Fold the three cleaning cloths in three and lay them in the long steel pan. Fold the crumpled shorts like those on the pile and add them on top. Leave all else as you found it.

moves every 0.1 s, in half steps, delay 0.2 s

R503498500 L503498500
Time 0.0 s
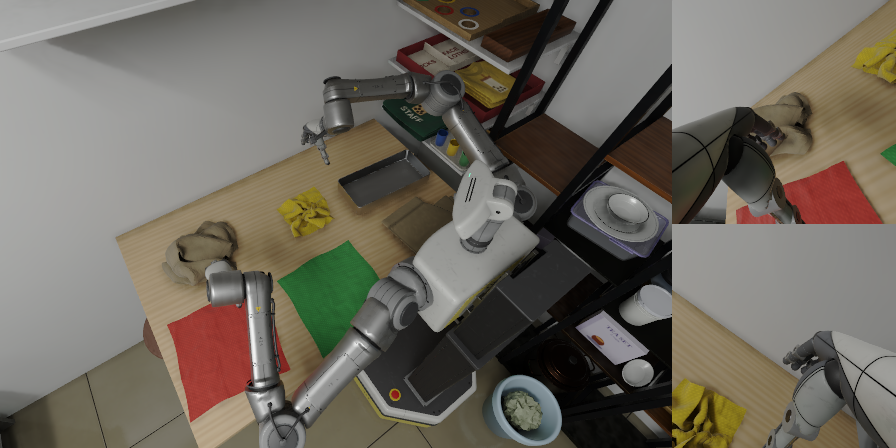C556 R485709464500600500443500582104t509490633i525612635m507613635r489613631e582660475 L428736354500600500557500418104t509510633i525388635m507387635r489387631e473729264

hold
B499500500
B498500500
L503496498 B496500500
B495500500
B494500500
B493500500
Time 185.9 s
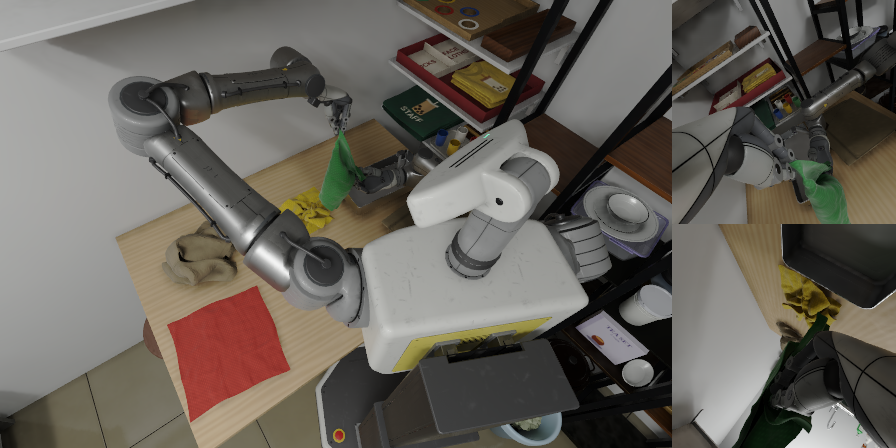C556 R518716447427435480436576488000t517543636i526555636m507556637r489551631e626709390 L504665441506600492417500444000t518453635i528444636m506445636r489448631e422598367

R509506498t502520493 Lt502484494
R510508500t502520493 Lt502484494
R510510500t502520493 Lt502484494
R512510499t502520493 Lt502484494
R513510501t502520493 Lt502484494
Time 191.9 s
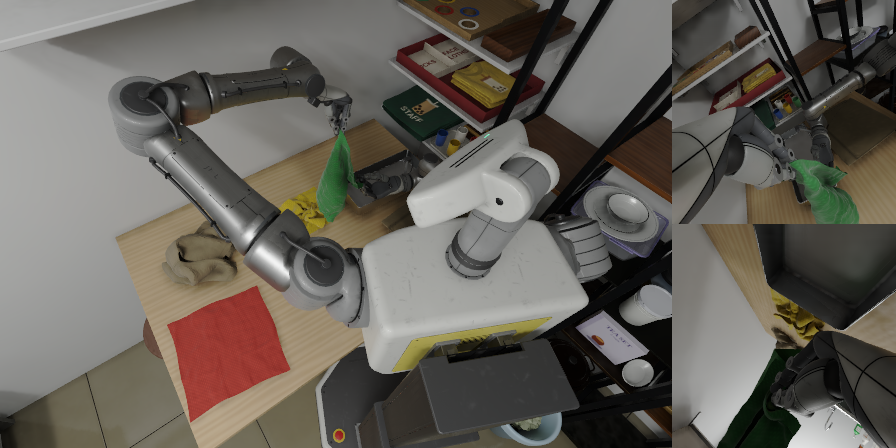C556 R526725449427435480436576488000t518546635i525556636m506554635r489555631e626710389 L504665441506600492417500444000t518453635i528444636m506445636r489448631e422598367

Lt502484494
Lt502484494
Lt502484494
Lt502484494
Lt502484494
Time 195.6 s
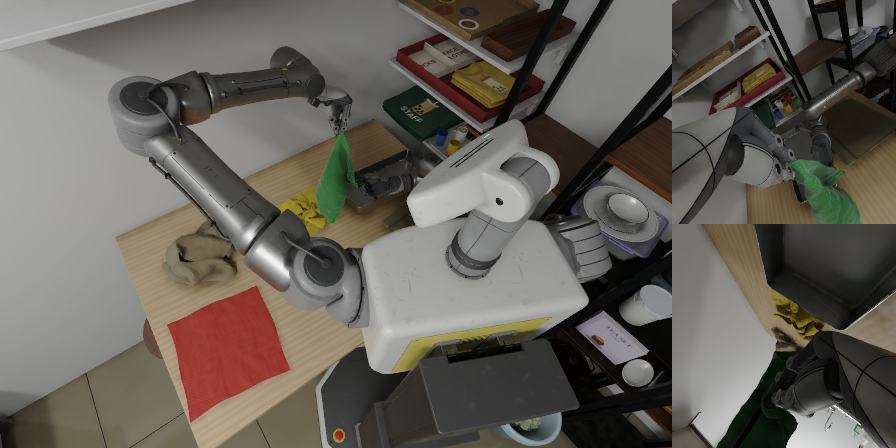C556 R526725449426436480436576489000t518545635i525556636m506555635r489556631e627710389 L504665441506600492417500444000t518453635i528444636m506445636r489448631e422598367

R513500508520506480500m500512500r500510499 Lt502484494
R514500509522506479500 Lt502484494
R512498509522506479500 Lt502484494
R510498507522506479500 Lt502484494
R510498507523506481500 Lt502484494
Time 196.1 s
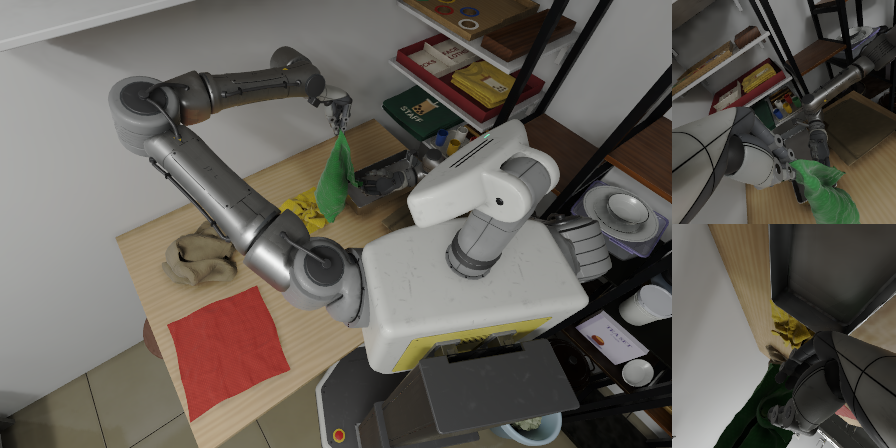C556 R528726451417451474449586504032t515526635i525575636m507575635r489575631e634707390 L504665441506600492417500444000t518453635i528444636m506445636r489448631e422598367

R510498507524506482500 Lt502484494
R508498507523504483500e521478512 Lt502484494
R508500507522504486500e519478513 Lt502484494
R506500505522504486500e514484509 Lt502484494
R505498504522504489500e512488503 Lt502484494
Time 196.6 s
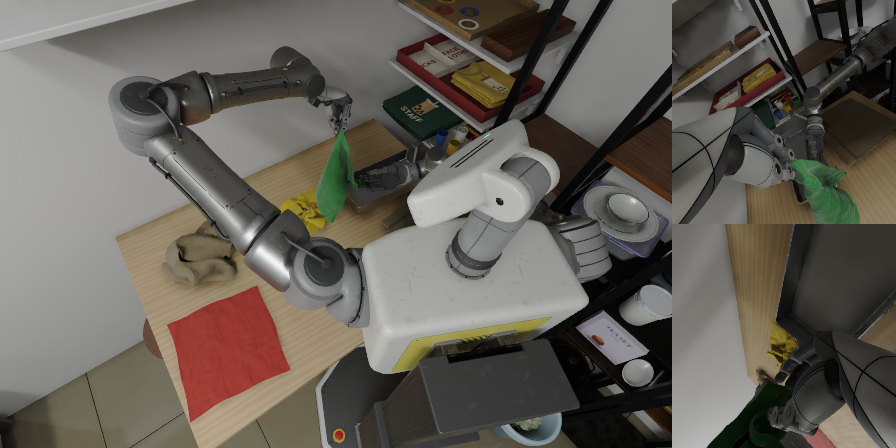C556 R530727453409470471463590522033t514526635i525575636m507576635r489576631e642701392 L504665441506600492417500444000t518453635i528444636m506445636r489448631e422598367

R502498503523504491500 Lt502484494
R502498503521504492500 Lt502484494
R501498502521502495500 Lt502484494
R501498502520502497500 Lt502484494
R500500500522502499500 Lt502484494
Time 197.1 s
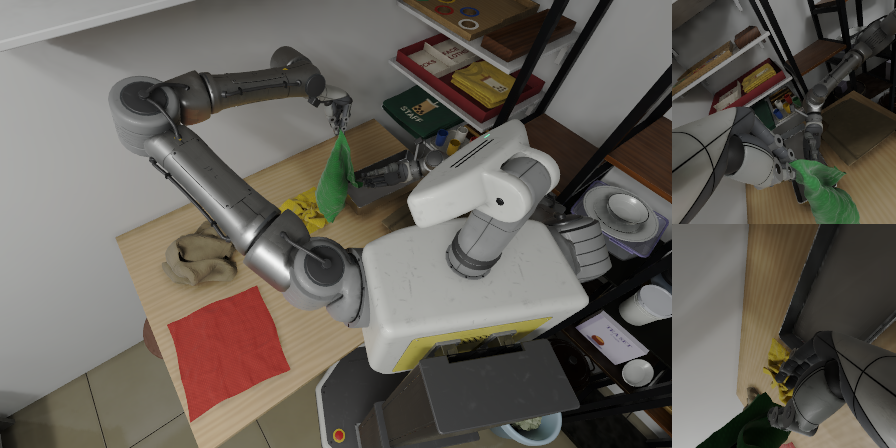C556 R531728455406487470474587543033t514526635i525575636m507576635r489576631e646698393 L504665441506600492417500444000t518453635i528444636m506445636r489448631e422598367

R498498501523502498500 Lt502484494
R497498500523500498500 Lt502484494
R498498501524500499500 Lt502484494
R498498501524500499500 Lt502484494
R498498501524500499500 Lt502484494
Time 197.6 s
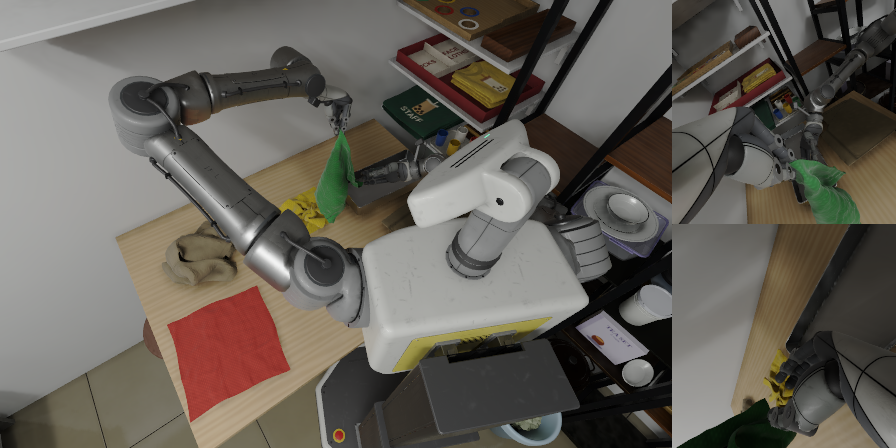C556 R531728456405495469477577560033t514526635i525575636m507576635r489576631e647699392 L504665441506600492417500444000t518453635i528444636m506445636r489448631e422598367

R498498501524500499500 Lt502484494
R497498500527498500500 Lt502484494
R497496500527498500500 Lt502484494
R498496501527498500500 Lt502484494
R498498501527496500500 Lt502484494
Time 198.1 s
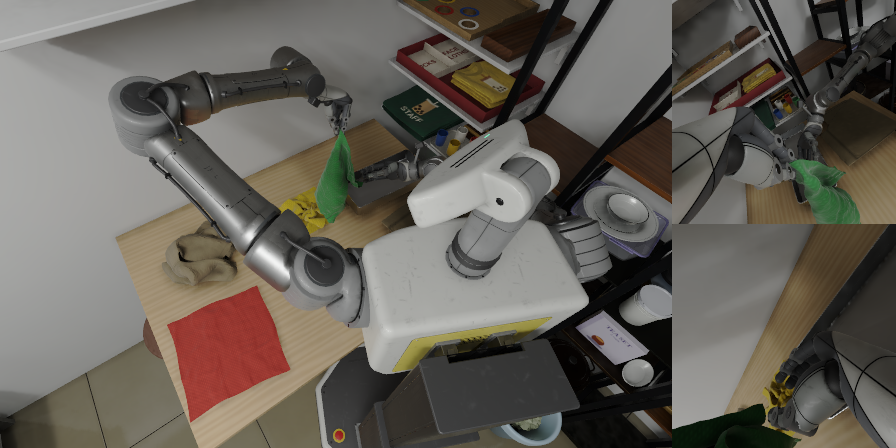C556 R530728457405503468476561575033t514526635i525575636m507576635r489576631e647701390 L504665441506600492417500444000t518453635i528444636m506445636r489448631e422598367

R497498502527496500500 Lt502484494
R497498502527496500500 Lt502484494
R496496501530494500500 Lt502484494
R497496500530494500500 Lt502484494
R498496501530494500500 Lt502484494
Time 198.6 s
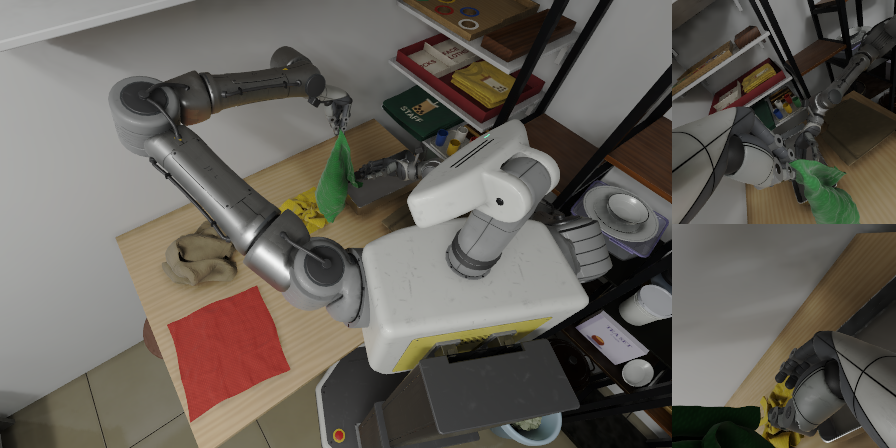C556 R530729458407512466474541587033t514526635i525575636m507576635r489576631e646702389 L504665441506600492417500444000t518453635i528444636m506445636r489448631e422598367

R500498503530494500500 Lt502484494
R497496502530494500500 Lt502484494
R496496501528492501500 Lt502484494
R496496501526492501500 Lt502484494
R498496501521494502500 Lt502484494
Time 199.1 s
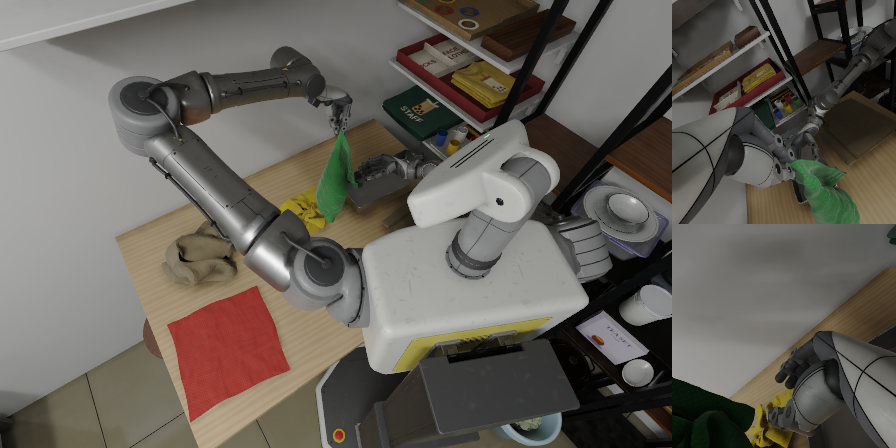C556 R529729459409521466469516594033t514526635i525575636m507576635r489576631e644703389 L504665441506600492417500444000t518453635i528444636m506445636r489448631e422598367

R500496500516496501500 Lt502484494
R500498500510498500500 Lt502484494
R500498497 Lt502484494
Lt502484494
Lt502484494
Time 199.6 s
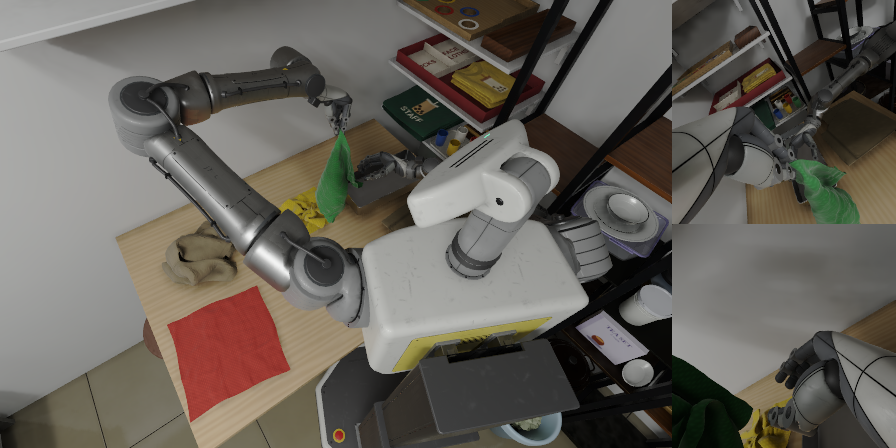C556 R528729460410527465464500593033t514526635i525575636m507576635r489576631e642705388 L504665441506600492417500444000t518453635i528444636m506445636r489448631e422598367

Rt500501500i500499500m500499500r500498500 Lt502484494
R493494498500496500500t500499500i500502500m500501500r500501500 Lt502484494
R485492496500490500500 Lt502484494
R475488493500484500500 Lt502484494
R468486491500480500500 Lt502484494
R463486487500478500500 Lt502484494
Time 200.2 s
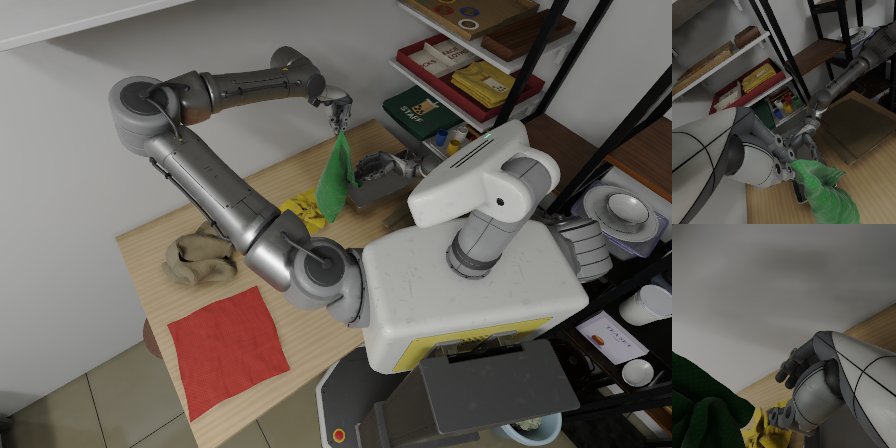C556 R527728459411527463461500592034t514526635i525576636m507576635r489577631e640705389 L504665441506600492417500444000t518453635i528444636m506445636r489448631e422598367

R461488484500478500500 Lt502484494
R463492480500482500500 Lt502484494
R465494479500486500500 Lt502484494
R467498475500488500500 Lt502484494
R465500473500490500500e472494513 Lt502484494
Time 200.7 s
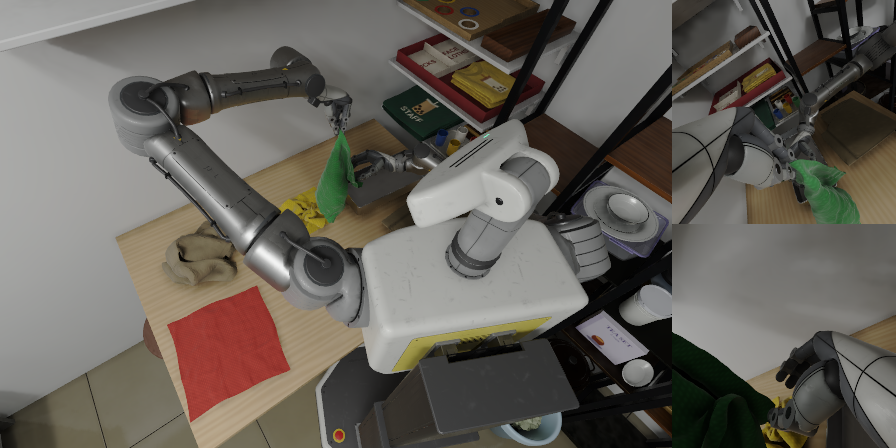C556 R518726455419526447445500584035t514525635i525577636m507577635r489577631e630704394 L504665441506600492417500444000t518453635i528444636m506445636r489448631e422598367

R468504474502492499500 Lt502484494
R474508475502494499500 Lt502484494
R479508478 Lt502484494
R484506482 Lt502484494
R493502488 Lt502484494
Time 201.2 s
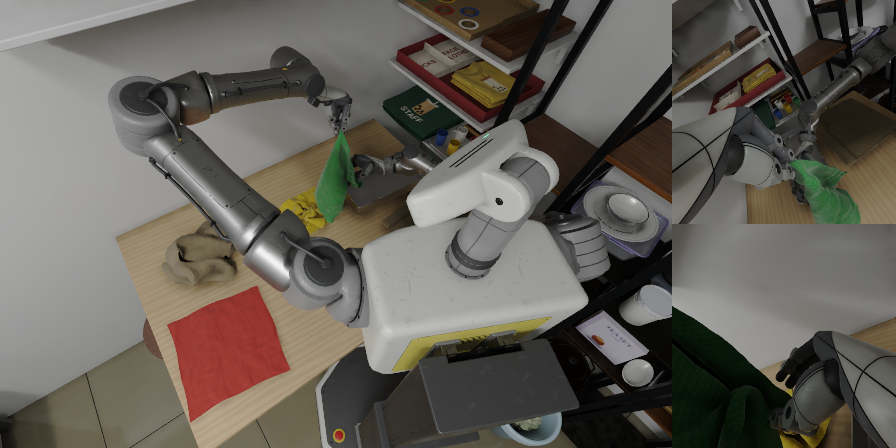C556 R509727449424527440438500579035t514525635i525577636m507577635r489577631e624704396 L503665441506600492417500444000t518453635i528444636m506445636r489448631e422598367

Lt502484494
Lt502484494
R502498499 Lt502484494
Lt502484494
Lt502484494
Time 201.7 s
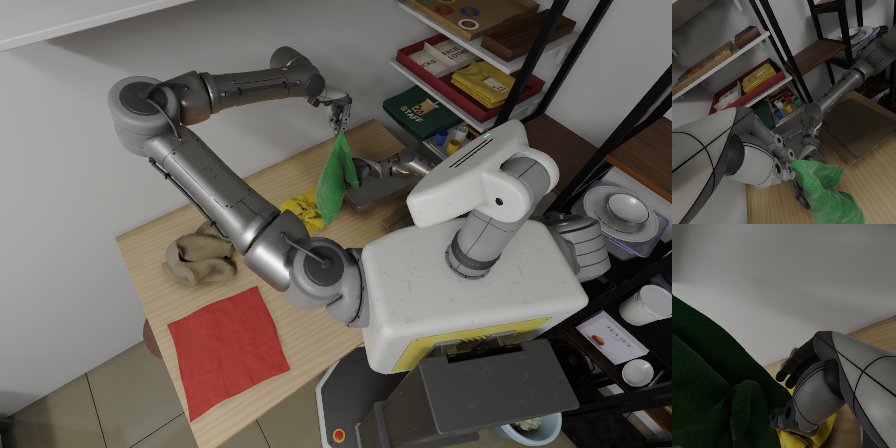C556 R507728447424527440438500578035t514525635i525577636m507577635r489577631e623705395 L503665441506600492417500444000t518453635i528444636m506445636r489448631e422598367

Lt502484494
Lt502484494
Lt502484494
Rt501503500i500496500m500498500r500499500 Lt502484494
R507498502t501506500i500493500m500495500r500496500 Lt502484494
R512496506m500495500 Lt502484494
R516494511t500502500i500497499m500499500r500495500 Lt502484494
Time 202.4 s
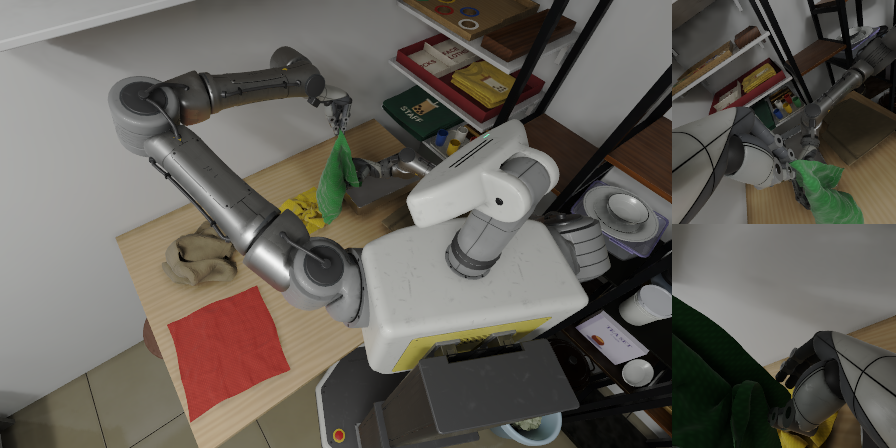C556 R507728447424527440438500578032t515527635i525575636m507576635r489577631e623705395 L503665441506600492417500444000t518453635i528444636m506445636r489448631e422598367

R517494513t501507498i500495498m500498499r500494500 Lt502484494
R511496512t501511497i499493498m500497499r500492500 Lt502484494
R504496509t501511497i499493499m500496499 Lt502484494
R494496509t500507498 Lt502484494
R487496509t498492502i501506501m500500501r500504500 Lt502484494
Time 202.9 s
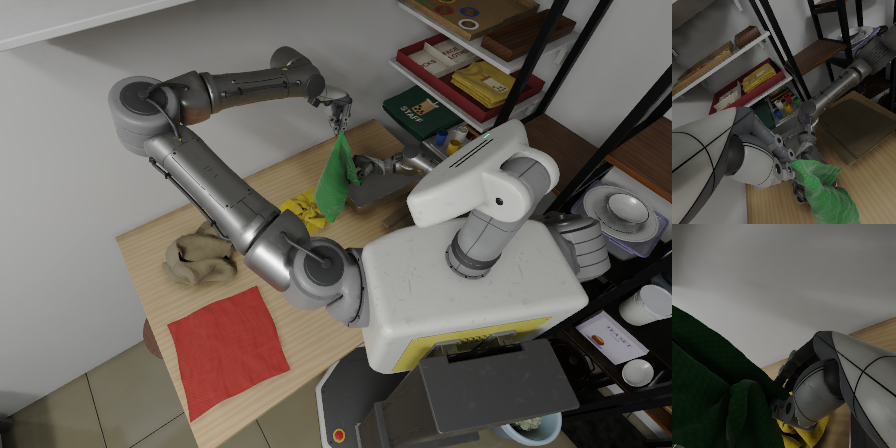C556 R510728450424527440438500578013t517538632i524565634m507570635r489567631e624704396 L504665441506600492417500444000t518453635i528444636m506445636r489448631e422598367

R485498503 Lt502484494
R490498497 Lt502484494
Lt502484494
R502498496 Lt502484494
R503498498 Lt502484494
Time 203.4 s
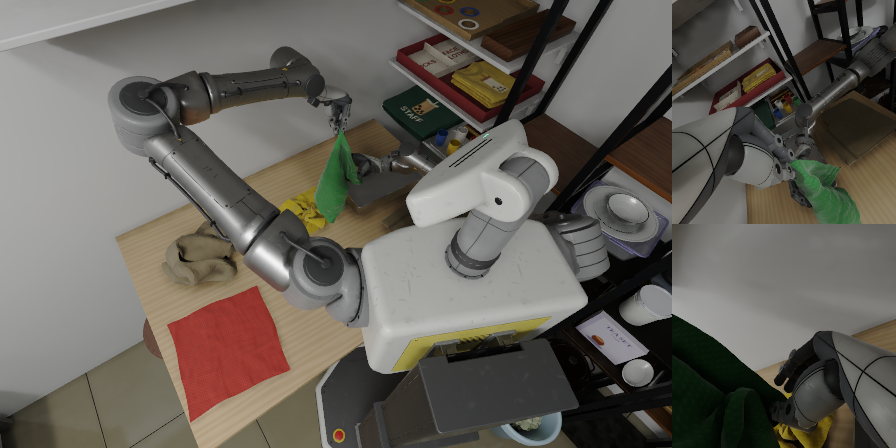C556 R507727452425527440438500578021t516532634i525570635m507570635r489570631e620703397 L503665441506600492417500444000t518453635i528444636m506445636r489448631e422598367

Lt502484494
R500496497 Lt502484494
Lt502484494
Lt502484494
Lt502484494
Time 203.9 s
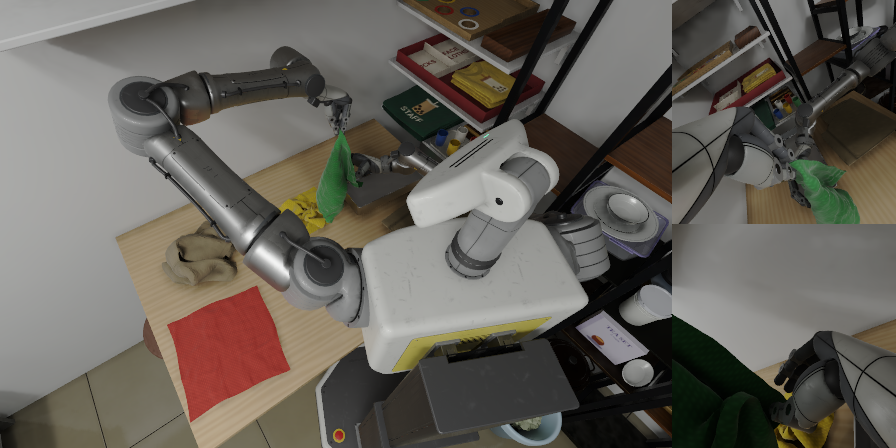C556 R507727452424527440438500578022t515532634i525570635m507570635r489570631e621703397 L503665441506600492417500444000t518453635i528444636m506445636r489448631e422598367

Lt502484494
Lt502484494
Lt502484494
Lt502484494
Lt502484494
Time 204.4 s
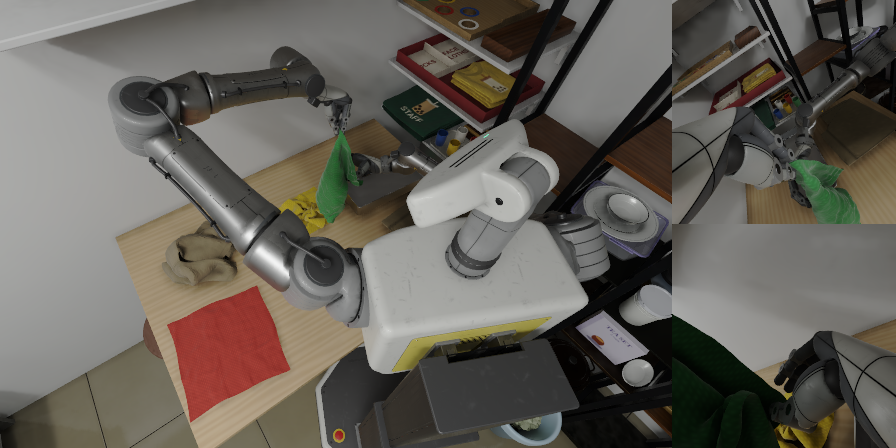C556 R507727452424527440438500578022t515532634i525570635m507570635r489570631e621703397 L503665441506600492417500444000t518453635i528444636m506445636r489448631e422598367

Lt502484494
Lt502484494
Lt502484494
Lt502484494
Lt502484494
Lt502484494
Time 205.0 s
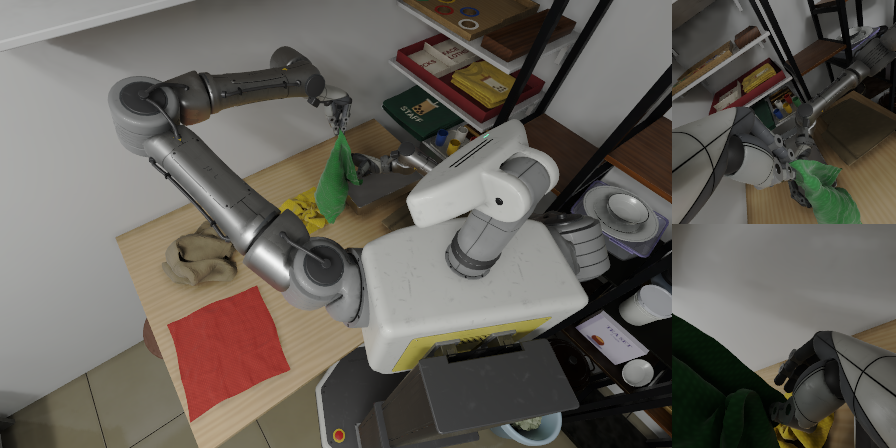C556 R507727452424527440438500578022t515532634i525570635m507570635r489570631e621703397 L503665441506600492417500444000t518453635i528444636m506445636r489448631e422598367

Lt502484494
Lt502484494
Lt502484494
Lt502484494
Lt502484494
Lt502484494
Lt502484494
R502498499502496499500 Lt502484494
R502496499502490499500 Lt502484494
R502494499503486498500 Lt502484494
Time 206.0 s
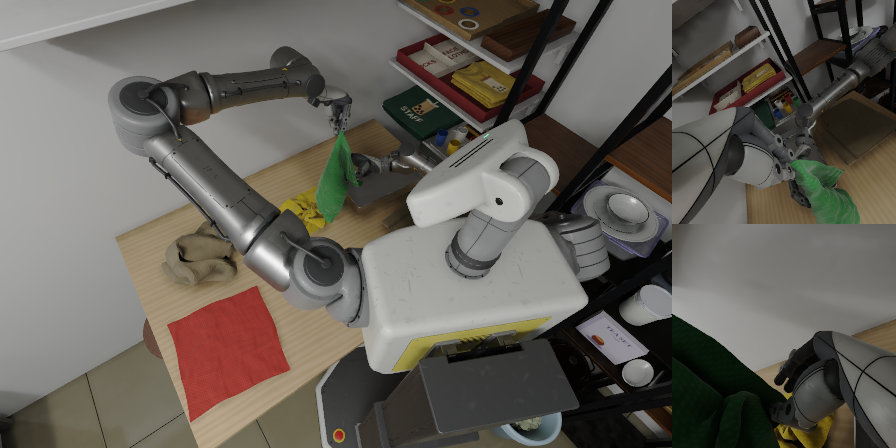C556 R507727452424527440438500578022t515532634i525570635m507570635r489570631e621703397 L503665441506600492417500444000t518453635i528444636m506445636r489448631e422598367

R502496499505484494500 Lt502484494
R502496499505480494500 Lt502484494
R500494497505478494500 Lt502484494
R500494497508478494500 Lt502484494
R500496497510478493500 Lt502484494
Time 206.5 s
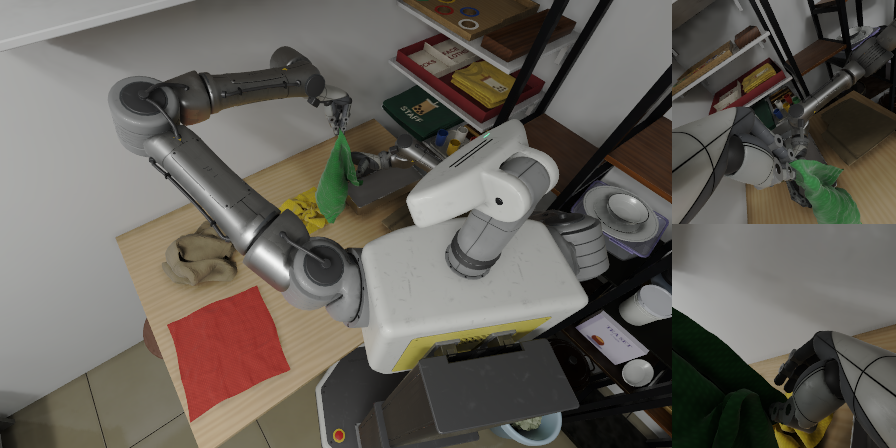C556 R508727452433531432429500570022t515532634i525570635m507569635r489570631e616699402 L503665441506600492417500444000t518453635i528444636m506445636r489448631e422598367

R500494497510476493500 Lt502484494
R499494496511476494500 Lt502484494
R498494497512474493500 Lt502484494
R496494495512472493500 Lt502484494
R497492492512472493500 Lt502484494
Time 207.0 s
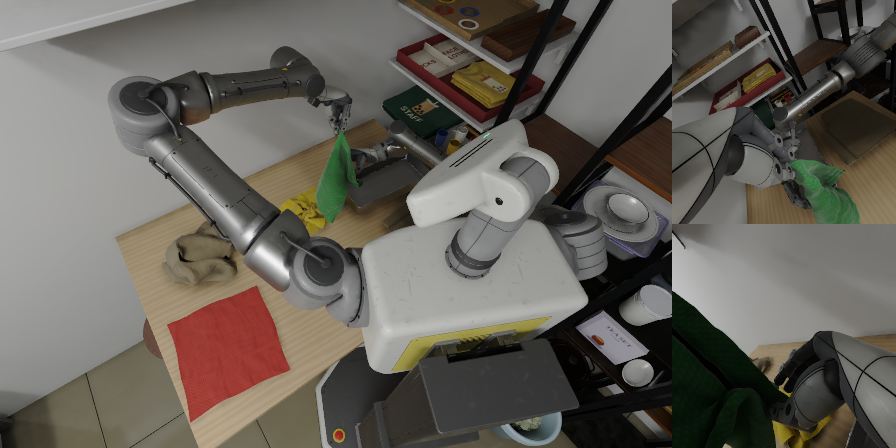C556 R508727451450540423416499554022t515532634i525570635m507569635r489570631e607691408 L503665441506600492417500444000t518453635i528444636m506445636r489448631e422598367

R496494491512476493500 Lt502484494
R497494490512478493500 Lt502484494
R497494490511480494500 Lt502484494
R497494490508486497500 Lt502484494
R499496488504492499500 Lt502484494
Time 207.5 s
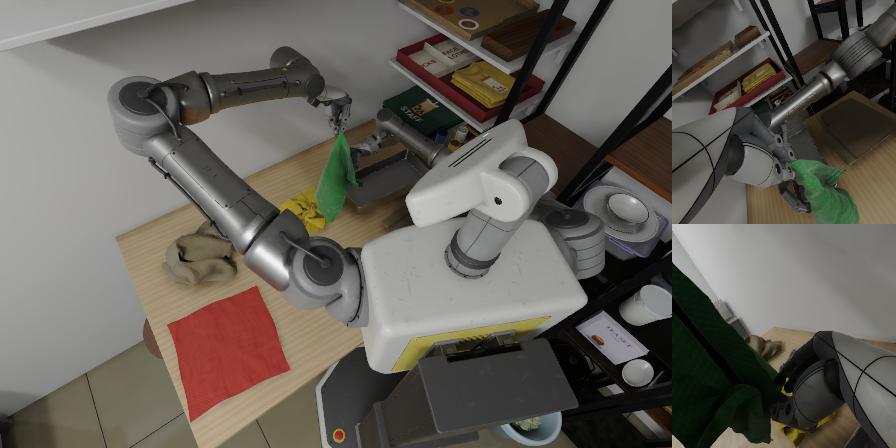C556 R507727450469550419406499535022t515532634i525570635m507569635r489570631e593681413 L503665441506600492417500444000t518453635i528444636m506445636r489448631e422597367

R499498488 Lt502484494
R499496488 Lt502484494
R500496490 Lt502484494
Lt502484494
Lt502484494
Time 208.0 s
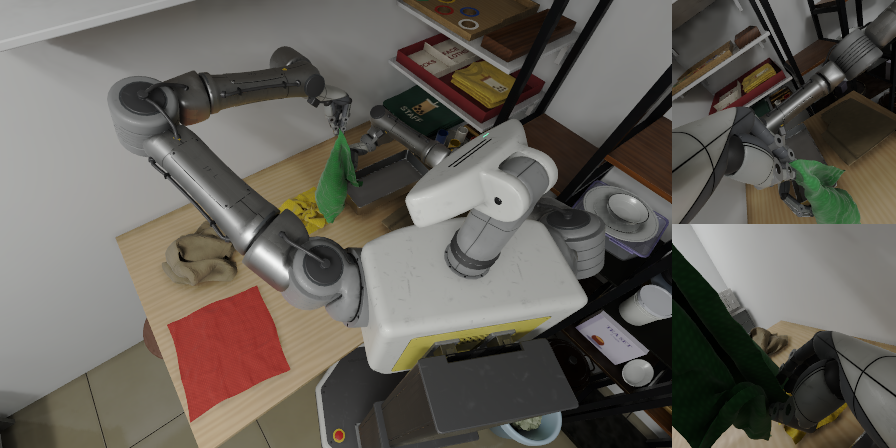C556 R506727448477554419404500527022t515532634i525570635m507569635r489570631e589678413 L503665441506600492417500444000t518453635i528444636m506445636r489448631e422597367

Lt502484494
Lt502484494
R504496495 Lt502484494
R502496493t501503500i500498500m500496500r500497500 Lt502484494
R503498490t501505500i500496500m500495500r500496500 Lt502484494
Rm500495500r500496500 Lt502484494
Rt501504500i500496500m500494500r500495500 Lt502484494
Rt501503500i500496500m500495500r500495500 Lt502484494
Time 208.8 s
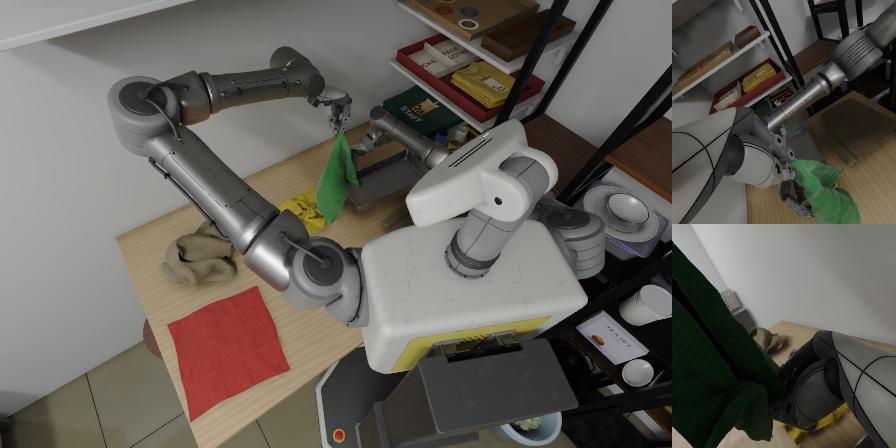C556 R506727448477554419404500527017t516534634i525568635m507566636r489568631e590679413 L503665441506600492417500444000t518453635i528444636m506445636r489448631e422598367

Rt501503500i500496500m500494499r500495500 Lt502484494
Rt501503500i500496500m500494499r500495500 Lt502484494
R504498495t501503500i500496500m500495500r500495500 Lt502484494
Rt501503500i500495500m500496500r500495500 Lt502484494
Rt501503500i500495500m500496500r500495500 Lt502484494
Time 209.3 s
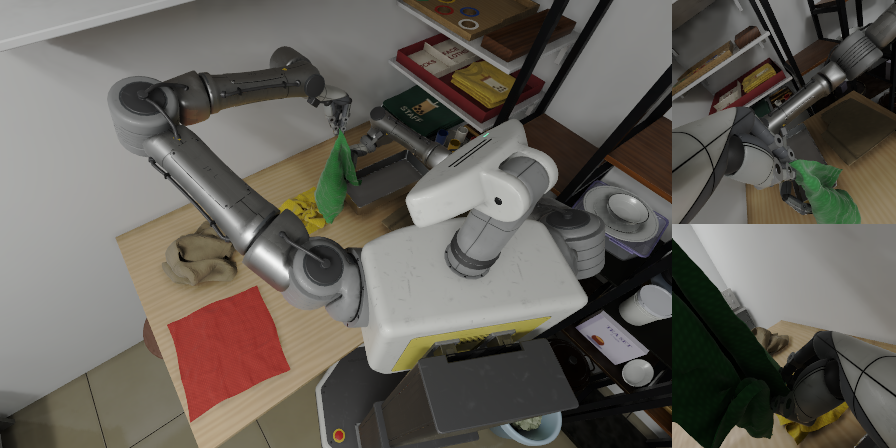C556 R506727447477554419404500527005t517539634i525563635m507559635r489561631e590680413 L503665441506600492417500444000t518453635i528444636m506445636r489448631e422598367

Rt501504500i500495500m500496500r500495500 Lt502484494
Ri500495500r500496500 Lt502484494
Rt501506500i500495499r500497500 Lt502484494
R505494494t501505500 Lt502484494
Rt501509497i498495498m499495498 Lt502484494
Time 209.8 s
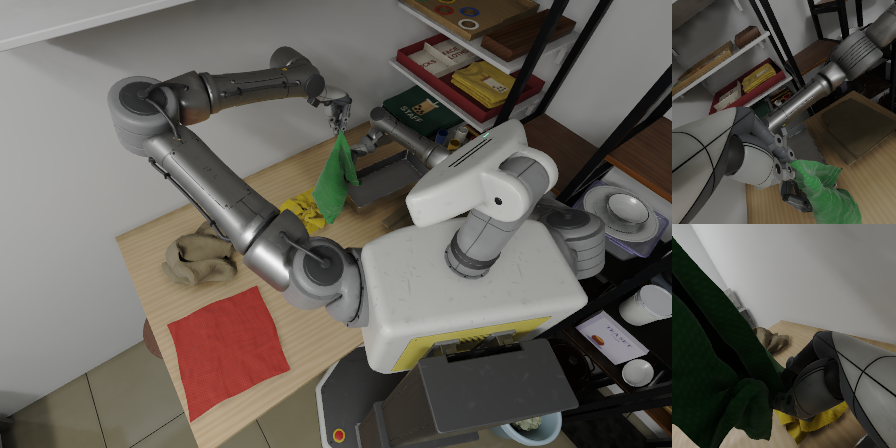C556 R506727447477554419404500527000t517541635i525556636m507554636r489553631e590680413 L503665441506600492417500444000t518453635i528444636m506445636r489448631e422598367

Rt502515495i497492497m499493497 Lt502484494
Rt502520492i497489496m499492496 Lt502484494
Rt502520493 Lt502484494
Rt502520493 Lt502484494
Rt502519493 Lt502484494
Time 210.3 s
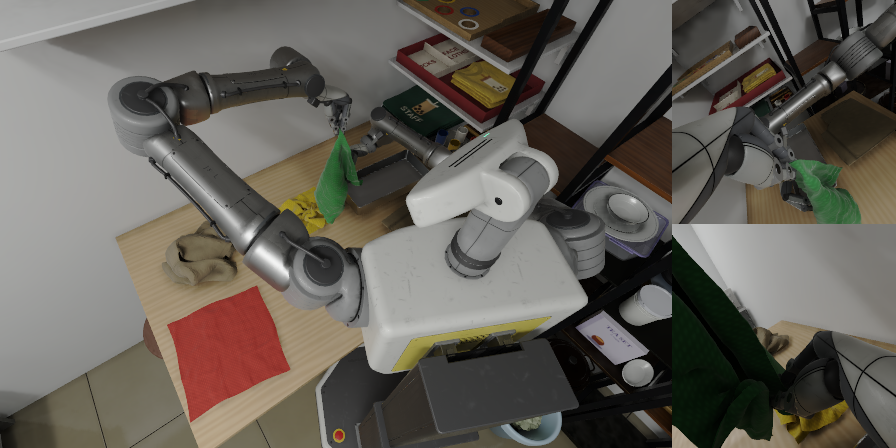C556 R506727447477554419404500527000t517542635i525554636m506553637r489551631e591680413 L503665441506600492417500444000t518453635i528444636m506445636r489448631e422598367

Rt502519493 Lt502484494
Rt502519493 Lt502484494
R505496496t502519493 Lt502484494
R513494498502502499500t502519493 Lt502484494
R523492501502506499500t502519493 Lt502484494
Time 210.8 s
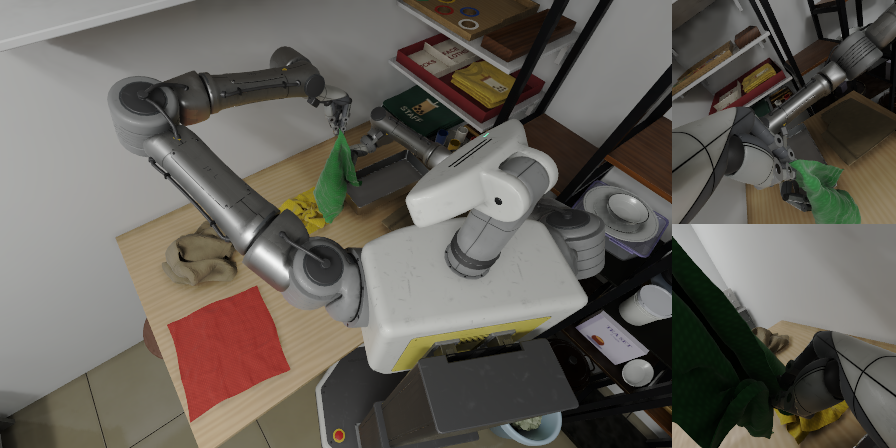C556 R506727447477554419404500527000t517543635i526553635m506553636r489551631e591680413 L503665441506600492417500444000t518453635i528444636m506445636r489448631e422598367

R535490504503510500500t502519493 L505500496t502484494
R543486508503512500500t502519493e563512498 Lt502484494
R549484509504514499500t502519493e570508501 L506502498t502484494
R549482509506514498500t502519493 L506502498t502484494
R549482509506514498500t502519493 L505502496t502484494
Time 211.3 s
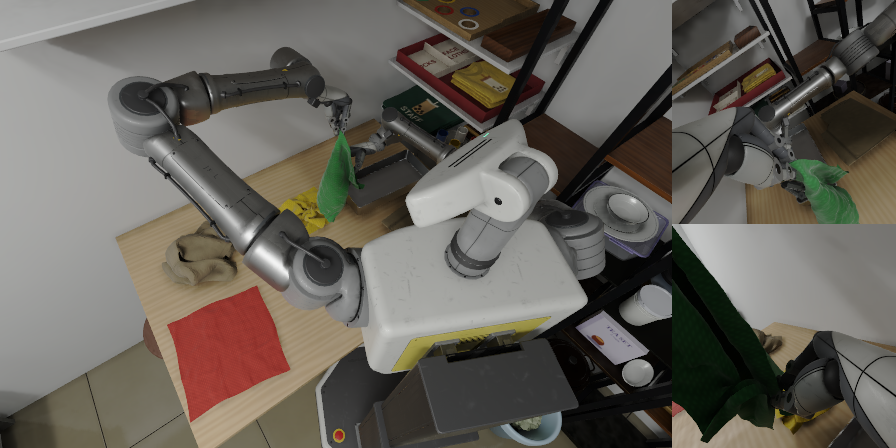C556 R513725449472556422406500534000t517543635i526553635m506553636r489551631e602684413 L504666441506600492417500444000t518453635i528444636m506445636r489448631e422598367

R547480510506514498500t502519493 L505502496t502484494
R545480511506514498500t502519493 L505502496t502484494
R544480512508514497500t502519493 L505504496t502484494
R543480515509514496500t502519493 L505504496t502484494
R542478516509514496500t502519493 L506504498t502484494
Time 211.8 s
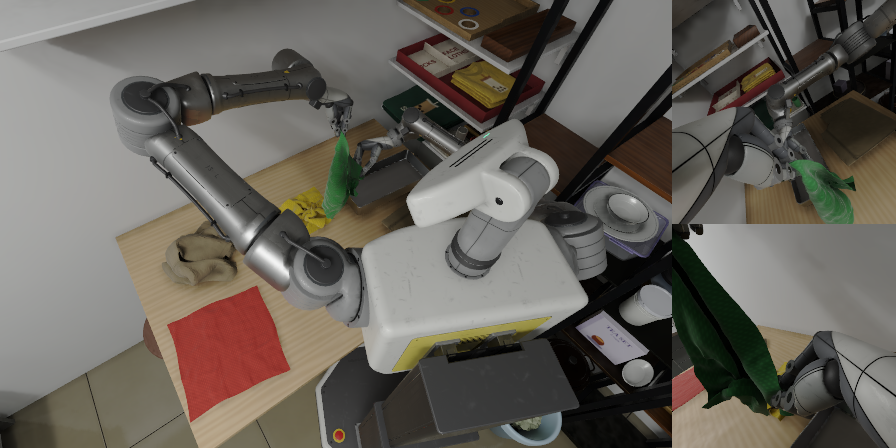C556 R525721453464561430411500546000t517543635i526553635m506553636r489551631e621685411 L504667441506600492417500444000t518453635i528444636m506445636r489448631e423598367

R542478516511514494500t502519493 L506504498501500502500t502484494
R541478515512512493500t502519493 L506506498t502484494
R541476515515512494500t502519493 L506506498t502484494
R539476516515514494500t502519493 L505508496503500500500t502484494
R538476514515514494500t502519493e542478496 L505510496504500502500t502484494
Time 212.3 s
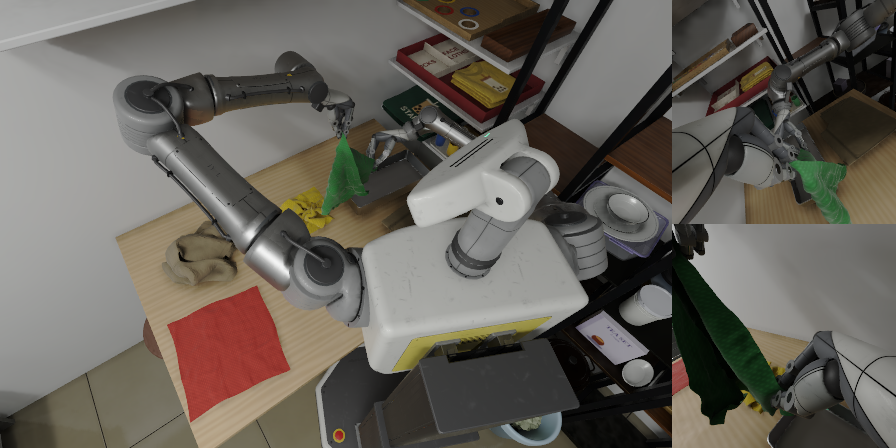C556 R535716458459570441417499556000t517543635i526553635m506553636r489551631e635683409 L505668441505600492417500444000t518453635i528444636m506445636r489448631e423598368

R537476513514514492500t502519493e539478496 L508508497504500502500t502484494
R534474512516512491500t502519493 L508508497504500502500t502484494
R532474513516512491500t502519493 L506508498t502484494
R530472510514512492500t502519493 L506508498502500503500t502484494
R530472510514512492500t502519493 L506508498502500503500t502484494
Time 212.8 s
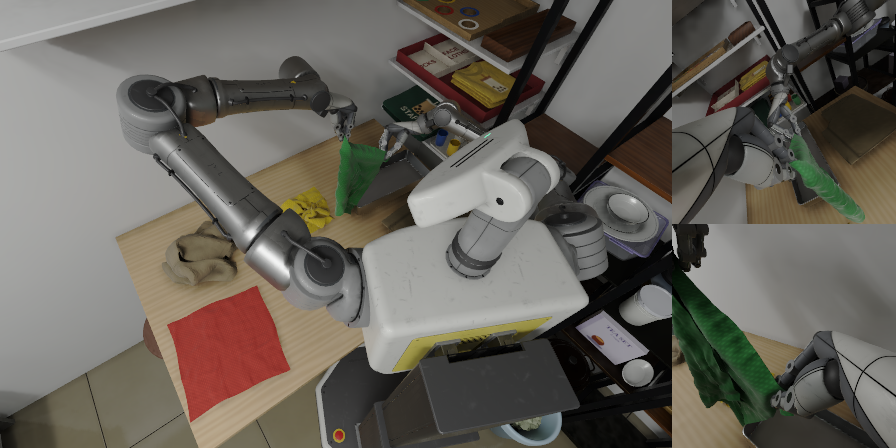C556 R544710463458580457424496565000t517543635i526553635m506553636r489551631e647679407 L507671441503600495417500444000t518453635i528444636m506445636r489448631e424598369

R529470509514512492500t502519493 L508506497504500502500t502484494
R526468508514514492500t502519493 L508506497504500502500t502484494
R523468508513514491500t502519493 L508506497504500502500t502484494
R522466506513512491500t502519493 L506508498504500502500t502484494
R522466506512512489500t502519493 L506508498504500502500t502484494
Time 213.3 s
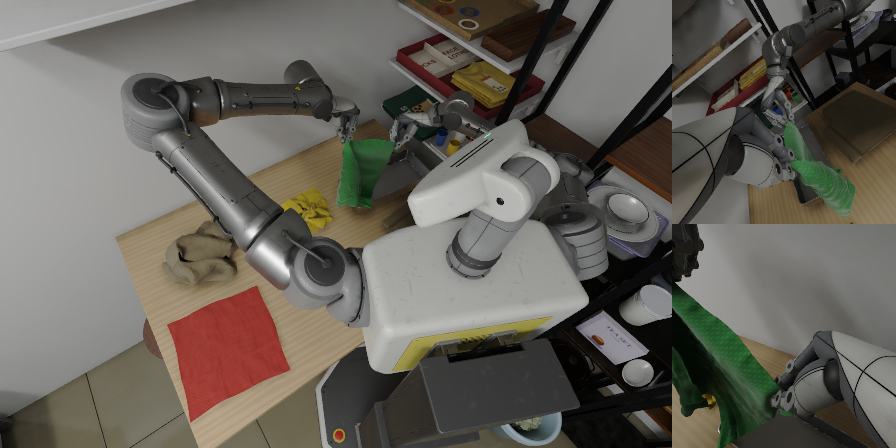C556 R552703467460588472432493573000t517543635i526553635m506552636r489551631e655674405 L508673441501600498417500444000t518453635i528444636m506445636r489448631e425598370

R522464506512512489500t502519493 L506508498504500502500t502484494
R521464505513512488500t502519493 L509506498505500504500t502484494
R518462504513512488500t502519493 L509506498505500504500t502484494
R518460504513510488500t502519493 L509506498504500502500t502484494e510498510
R515458504513510488500t502519493 L509506498504500502500t502484494
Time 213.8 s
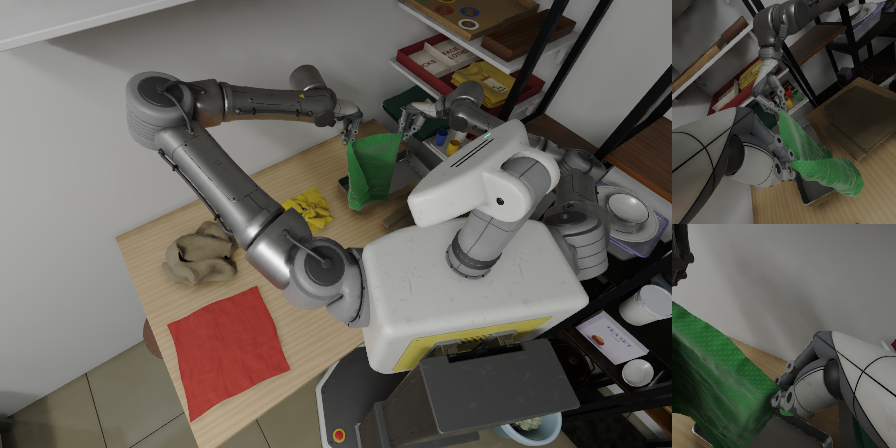C556 R558695470467594487440490580000t517543635i526553635m506552636r489551631e659669404 L510676442499600501417500444000t518453635i528444636m506445636r489448631e426599372

R514458502512510486500t502519493 L509504498505500504500t502484494
R512456503511510484500t502519493 L509504498507500502500t502484494
R512454503509508486500t502519493 L509504498507500502500t502484494
R510458503511506487500t502519493 L507504500505500504500t502484494
R507466500507506490500t502519493 L507504500505500504500t502484494
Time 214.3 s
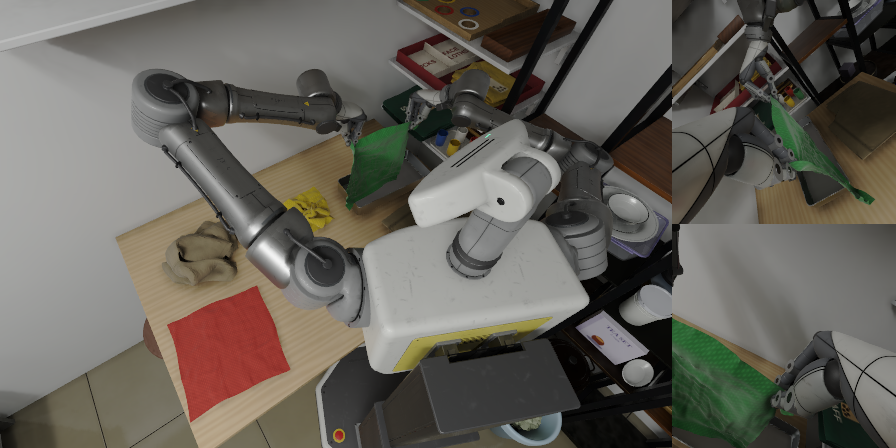C556 R562684472478598500446488584000t517543635i526553635m506552636r489551631e660663406 L512677442497600506417500444000t518453635i528444636m506445636r489448631e427598373

R506476498506504491500t502519493 Lt502484494
R503486498t502519493 L503500498t502484494
R500494497t502519493 Lt502484494
Rt502519493 Lt502484494
Rt502519493 Lt502484494
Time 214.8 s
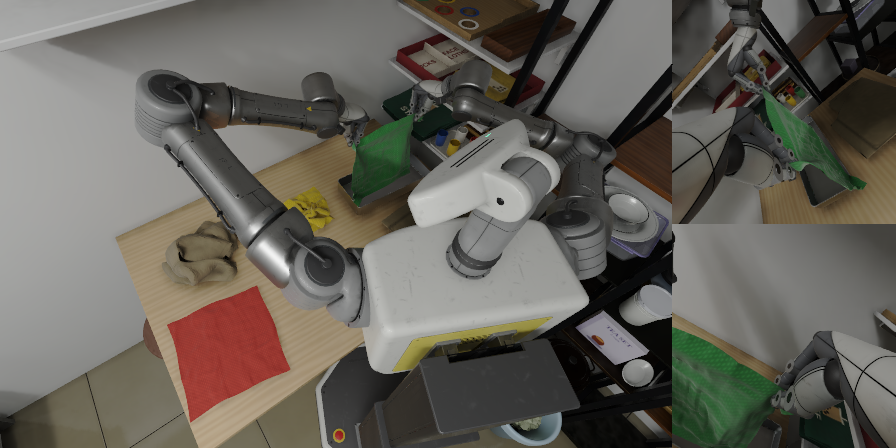C556 R564678473486599505448488585000t517543635i526553635m506552636r489551631e660658408 L514678443495600508417500444000t518453635i528444636m506445636r489448631e428599374

Rt502519493 Lt502484494
Rt502519493 Lt502484494
R499498498t502519493 Lt502484494
R497500500t502519493 Lt502484494
Rt502519493 Lt502484494
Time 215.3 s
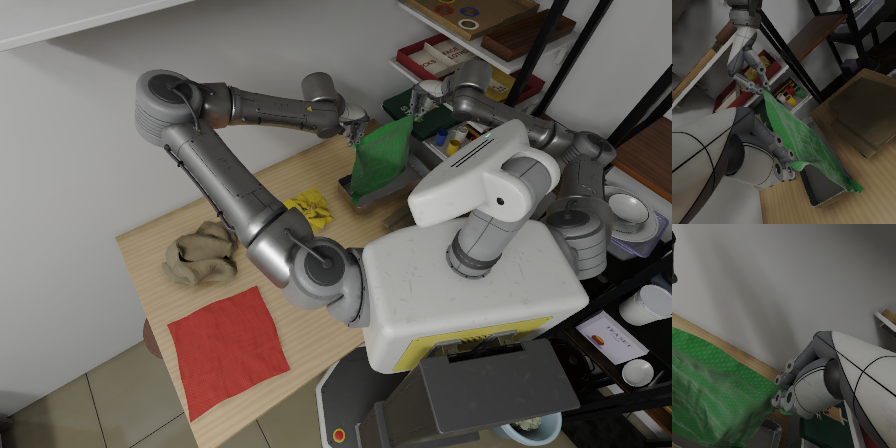C556 R564678473486599505448488585000t517543635i526553635m506552636r489551631e660658408 L514678443495600508417500444000t518453635i528444636m506445636r489448631e428599374

Rt502519493 Lt502484494
Rt502519493 Lt502484494
Rt502519493 Lt502484494
Rt502519493 Lt502484494
Rt502519493 Lt502484494
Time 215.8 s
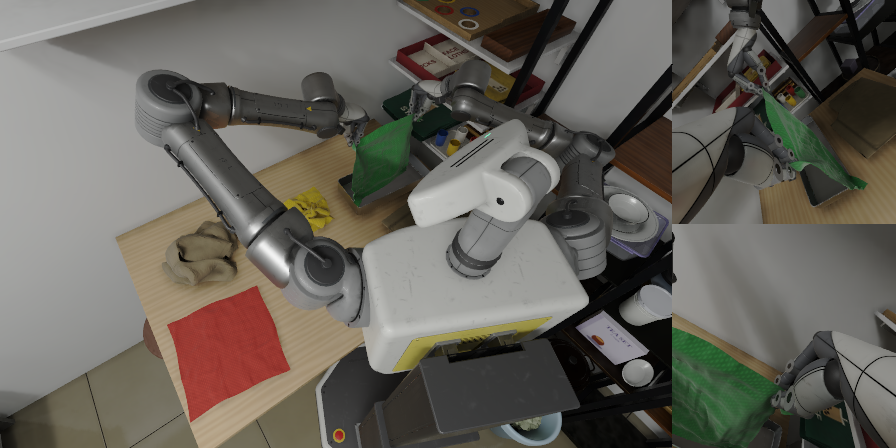C556 R564678473486599505448488585000t517543635i526553635m506552636r489551631e659658408 L514678443495600508417500444000t518453635i528444636m506445636r489448631e428599374

Rt502519493 Lt502484494
Rt502519493 Lt502484494
Rt502519493 Lt502484494
Rt502519493 Lt502484494
Rt502519493 Lt502484494
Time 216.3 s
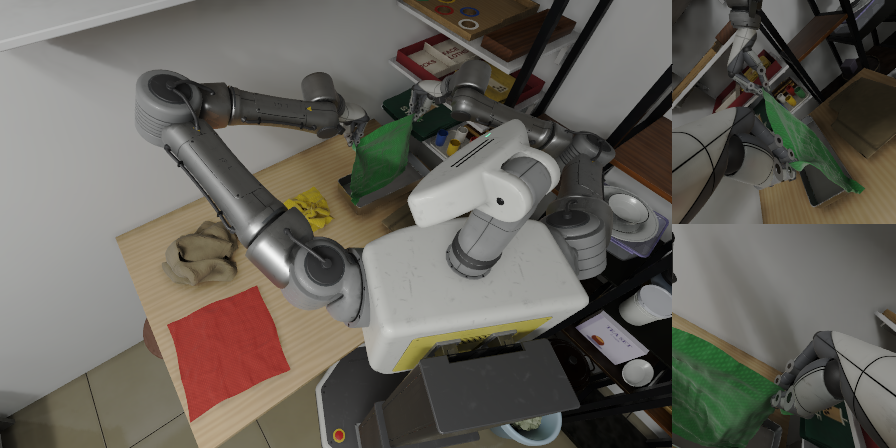C556 R564678473486599505448488585000t517543635i526553635m506552636r489551631e659658408 L514678443495600508417500444000t518453635i528444636m506445636r489448631e428599374

Rt502519493 Lt502484494
Rt502519493 Lt502484494
Rt502519493 Lt502484494
Rt502519493 Lt502484494
Rt502519493 Lt502484494
R498498497t502519493e487520502 Lt502484494
